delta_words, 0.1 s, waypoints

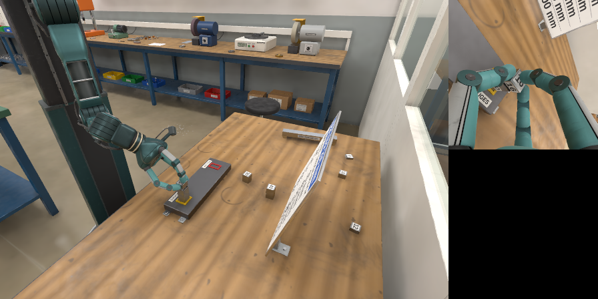R -127 439 518, 75 53 -40, -16 -44 -89, 13, tips 0 -20 152, 3 2 150, -18 11 152. Base. Camera 540, -1 55 84, 100 1 0

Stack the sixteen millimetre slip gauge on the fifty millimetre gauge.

R down 7 tipaway 1 close 13t500506497i498499499m508494496
